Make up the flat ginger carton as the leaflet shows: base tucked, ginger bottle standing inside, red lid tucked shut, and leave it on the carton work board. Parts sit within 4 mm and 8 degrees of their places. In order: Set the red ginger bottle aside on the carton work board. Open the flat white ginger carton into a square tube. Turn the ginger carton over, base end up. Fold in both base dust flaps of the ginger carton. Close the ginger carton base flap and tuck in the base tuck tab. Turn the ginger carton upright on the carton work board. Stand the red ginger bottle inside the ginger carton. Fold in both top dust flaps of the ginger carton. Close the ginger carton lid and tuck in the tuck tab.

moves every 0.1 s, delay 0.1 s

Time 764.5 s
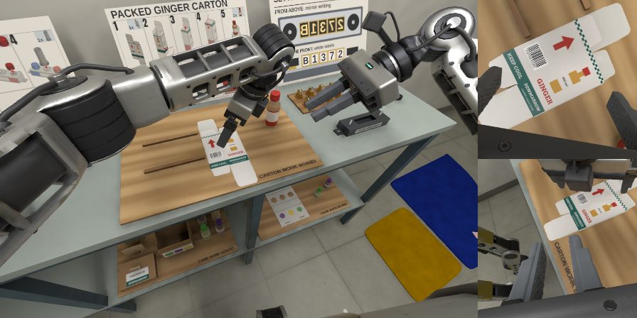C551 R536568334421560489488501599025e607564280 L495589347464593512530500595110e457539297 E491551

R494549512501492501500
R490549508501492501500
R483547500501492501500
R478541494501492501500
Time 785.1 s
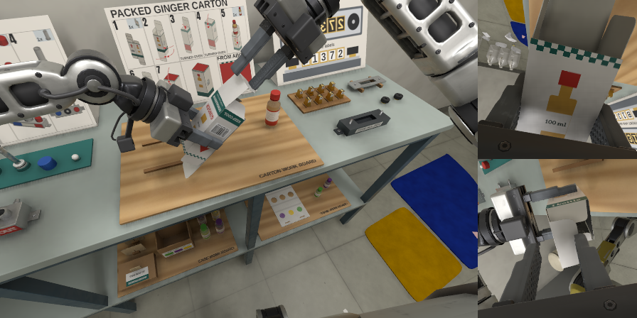C551 R502548332432570478567571521036e589544306 L488575327567571522469500595055e391532275 E491551

R488514498
R485515497
R485515495
R491509497
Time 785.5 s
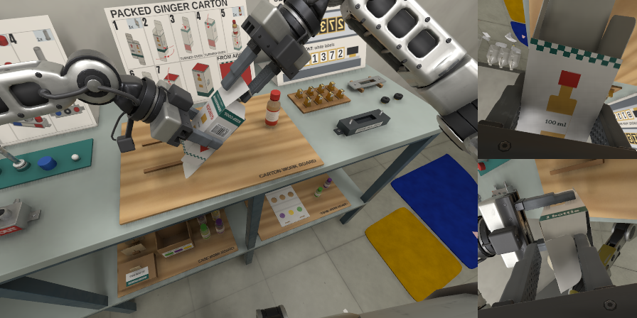C551 R496555331433571478567571521036e586548306 L488575327567571522469500595055e391532275 E491551

R499501499
R507492502
R513487503
R511490500
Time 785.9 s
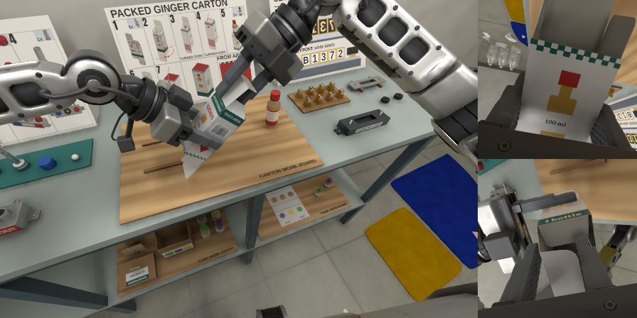C551 R496555331433571478567571521036e586548306 L488575327567571522469500595055e391532275 E491551

R504498496
R494507496500500501500
R488513498499500503500
R493511498497500508500
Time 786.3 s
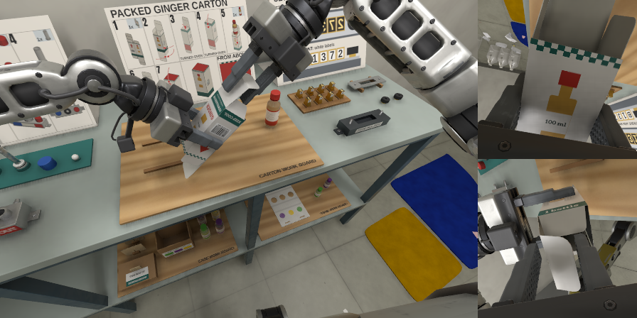C551 R497555330432570478566572521036e587549305 L488576327567571521469500595055e391532276 E491551

R501505501495500514500
R506501502494500517500
R508501503495500516500
R514500505499500505500
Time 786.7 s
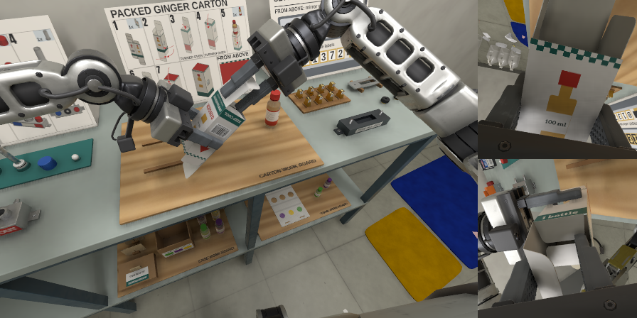C551 R497557330421555474553584516036e590555301 L488575327567571521469500595055e391532276 E491551

R519499506503500492500
R518501506505500485500
R513505504505500483500
R507507502505500482500
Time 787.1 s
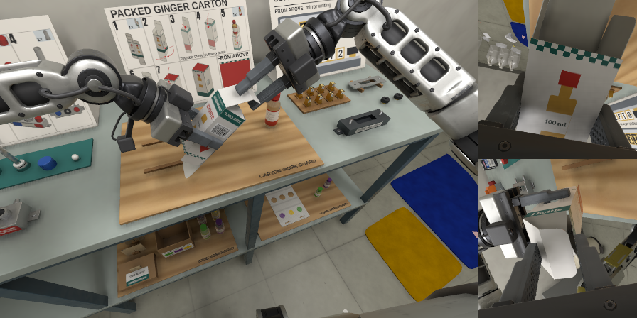C551 R504557333425562476559578519036e593551301 L488575327567571522469500595055e391532275 E491551

R502506501505500485500
R496501499501500497500
R491497497497500510500
R490496497496500515500
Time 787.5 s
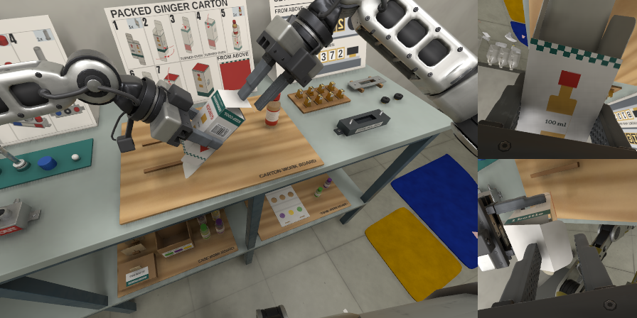C551 R505559333435573479570568522036e592548303 L488575327567571522469500595055e391532275 E491551

R489497496496500513500
R488499496
R490500497500500500500
R495500498
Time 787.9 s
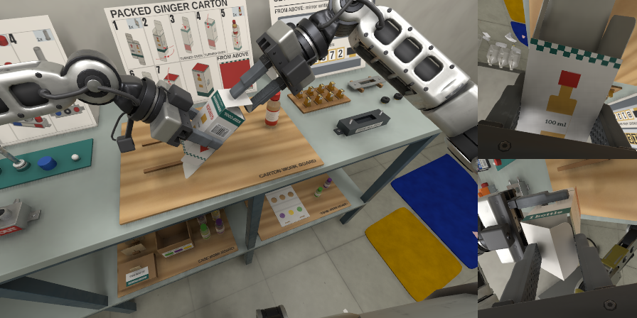C551 R500558331424560475557580518036e591553301 L488575327567571522469500595055e391532275 E491551

R500502500
R501503500502500493500
R500503500504500487497
R498501500503500490500
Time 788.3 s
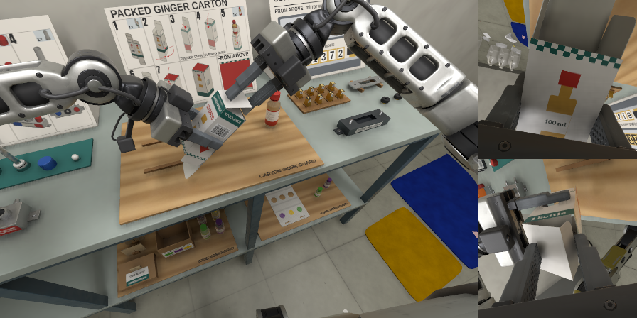C551 R499559331427564476561576519036e590552302 L488575327567571522469500595055e391532275 E491551

hold
hold
hold
R500500500
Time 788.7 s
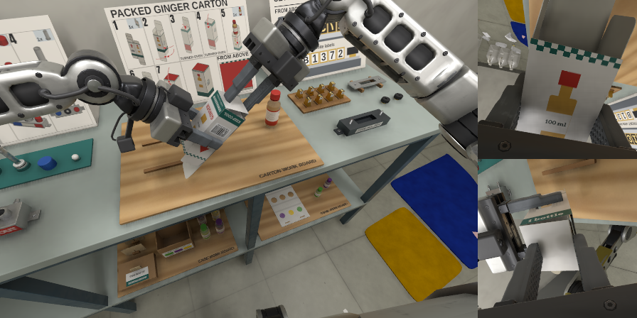C551 R499559331433571478568570521034e589549304 L488575327567571522469501595055e391532275 E491551

R500500500500500500503
hold
hold
hold
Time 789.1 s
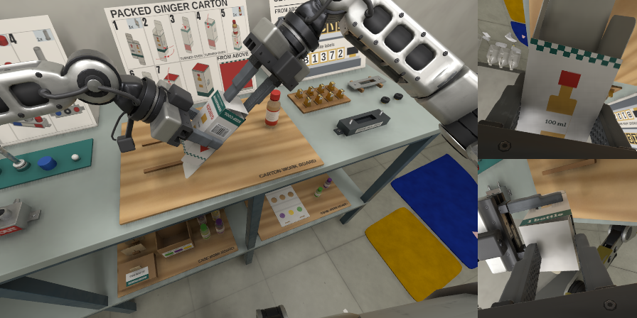C551 R499559331433571478568570521037e589549304 L488575327567571522469500595055e391532275 E491551

R501501500
R508506502
R513511504
R508511502500500501500
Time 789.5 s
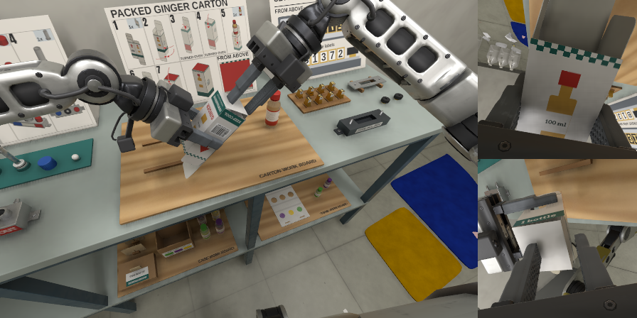C551 R502561332433571478568570521037e591550303 L488575327567571522469500595055e391532276 E491551

R499508500
R497504499
hold
hold
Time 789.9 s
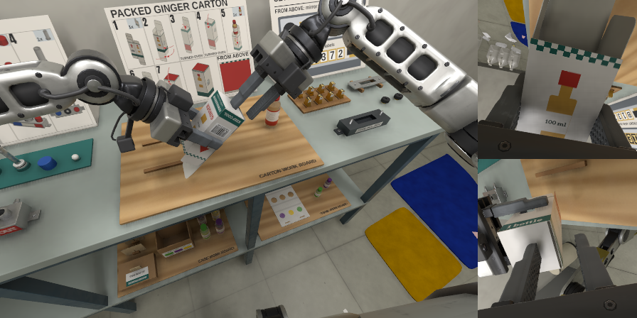C551 R501563332432570478567571521037e591551302 L488575327567571522469500595055e391532275 E491551

hold
R510490503
R521478507500499499500 L500500500503502501500
R528471509503494498500 L501500500515515505500
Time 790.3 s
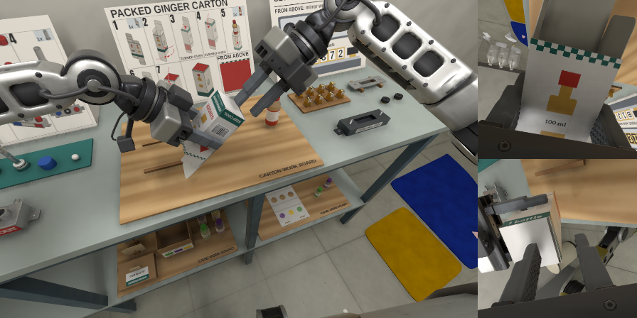C551 R505560333433571478567571521037e592550302 L488575327567571522469500595055e391532275 E491551

R529471509506489496500 L500500500527529509500
R527475510506486495500 L499500500533535511500
R522481510506485495500 L500500500534536511500
R516489511507485495500 L500500500535536511500
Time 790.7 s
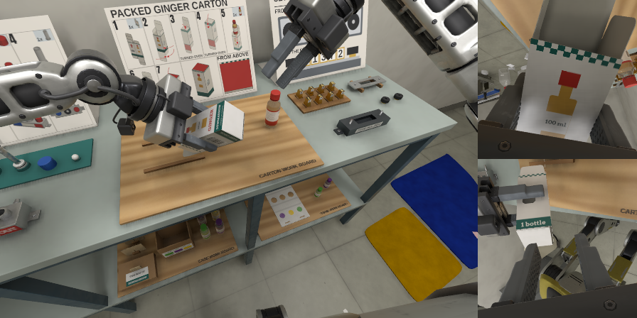C551 R518548337443577472565564541037e591540305 L488575327568571522521454586055e391534275 E491551

R511495513507486494503e489480509 L500500500535535511500
R507500514506486494500e488478509 L500501500534535511500
R504503514506486495500e488479508 L500500500534536511500
R503505515507486495500e486482508 L500500500535536512500
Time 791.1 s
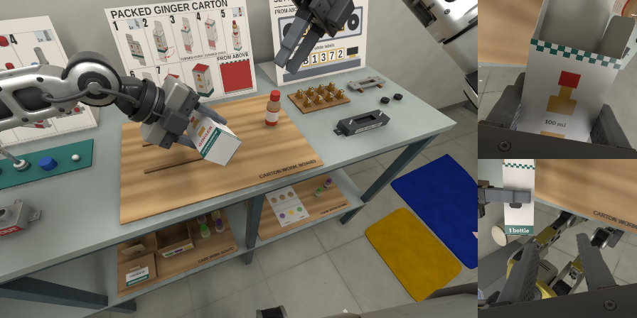C551 R521547343454583469560555558040e587534308 L488576327568570522560430538055e391536275 E491551

R502506515507486495500e486484507 L500500500535536511500
R501507515507486495500e484483507 L500500500534536511500
R501508516507486495503e484484506 L500500500534536511500
R501507516507486495500e484483505 L500499500535536511500
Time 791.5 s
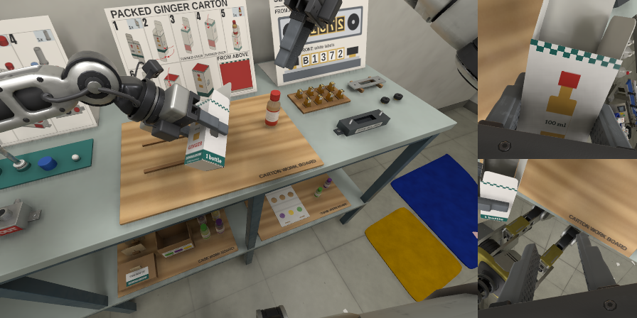C551 R522550349468589469549544575040e581526311 L488576327568570522572442463055e391537275 E491551

R501507516507486495500e482486505 L500500500535536511500
R500507516507486495500e482486504 L500500500535536512500
R500508516507486495503e482487504 L501501500532533510500
R501507517507486495500 L507504502522520499500
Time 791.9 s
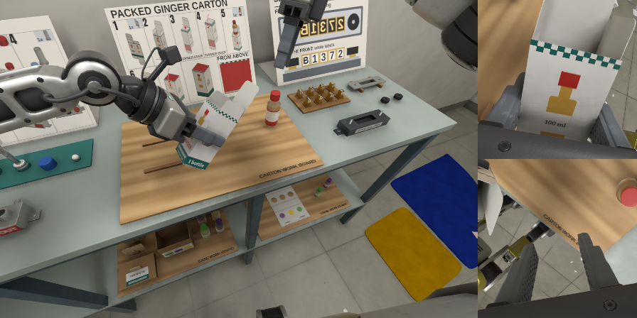C551 R522554356481594473534532588046e573520313 L488576327568570522542487410055e391538275 E491551

R501507517507486495500 L512509504511507488500
R500507517507485495500 L513510505507501484500
R500508516507486495503 L514509505506499484500
R500509516507486495500 L515509504505499483500
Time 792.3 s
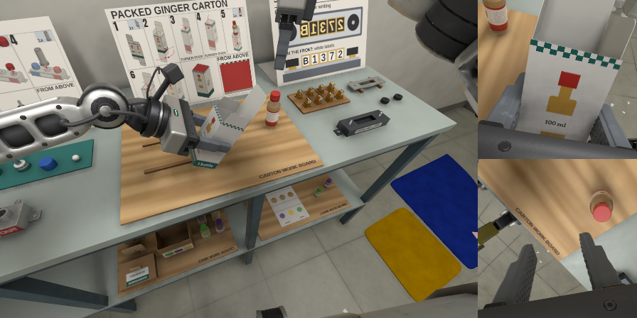C551 R523557364494598480515521597049e564517315 L494580329580554525531499405055e391546272 E491551

R501509515507486495500 L514509504506500483500
R500509514507486495500 L513510505506500483500
R500511513507486495500 L513510505506499483500
R501514511506486495500 L513510504506499484500
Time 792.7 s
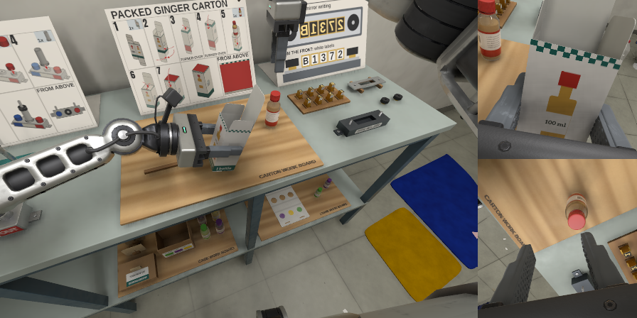C551 R523561370505599490495510599049e558517315 L500584331591529529531499405055e395562268 E491551

R501516508506486495500 L513509504505500484500
R501519505507485495500 L511510503505500486500
R501520503507486496500 L508511502505499488500
R501512501504492497500 L505512501503499493500
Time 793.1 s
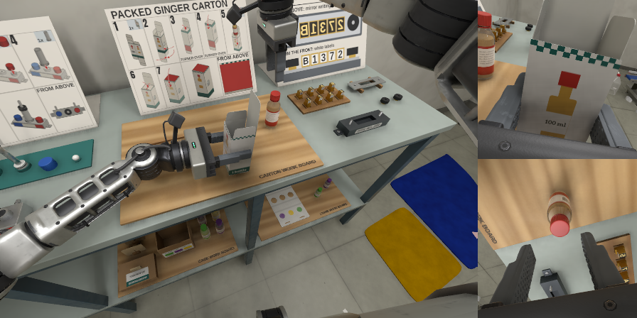C551 R523570374514599504470501596049e560520315 L505589333595503531531499405055e410584258 E491551

R500504500501498499500 L502512501501500497500
L501508501
hold
L500501499500500501500
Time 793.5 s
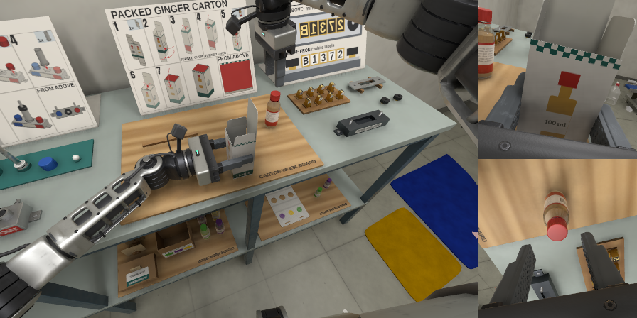C551 R523571374515599505469500595049e561521315 L506592333595500532532499405055e413587256 E491551

L500501499
hold
R501502500
R503512501
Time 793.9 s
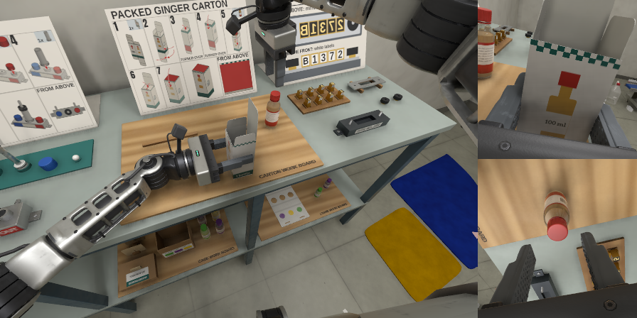C551 R523571374515599505469500595049e561521315 L506592333595500532532500405055e413587256 E491551

R504524501
R504526500
R504521500
R503515501
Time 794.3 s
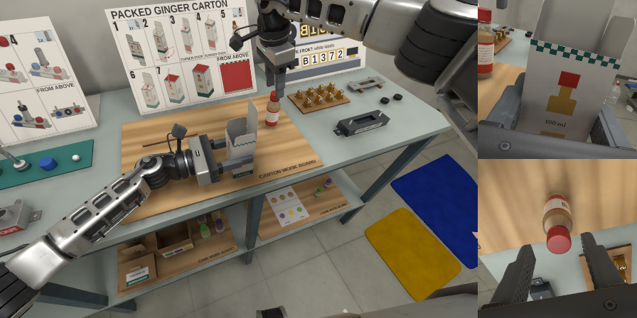C551 R525580374515599505469500595049e562525315 L506592333595500532532500405055e413587256 E491551

R502512501
R501506501
hold
hold
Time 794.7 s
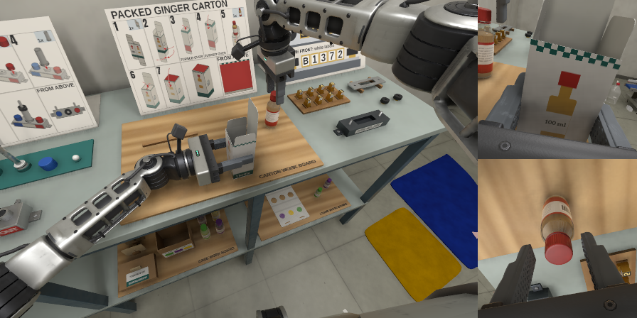C551 R526584374515599505469500595049e563527315 L506592333595500532532500405055e413587256 E491551

R500500500500500500460
R500500500500500500460
R500500500500500500463
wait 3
R500479499
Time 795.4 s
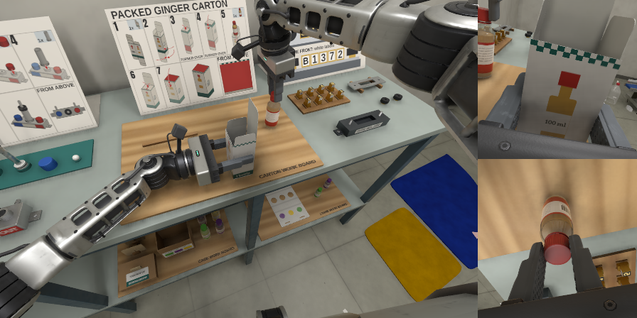C551 R526584374515599505469500595026e563527315 L506592333595500532532500405055e413587256 E491551

R499458498
R496450494
R493454489
R490457483
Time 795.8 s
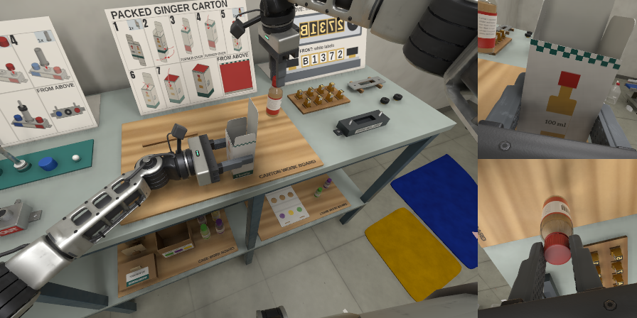C551 R525567372515599505469500595026e564518315 L506592333595500532532500405055e413587256 E491551

R488458479
R486460478
R483464478e494473494
R475474479e488470492
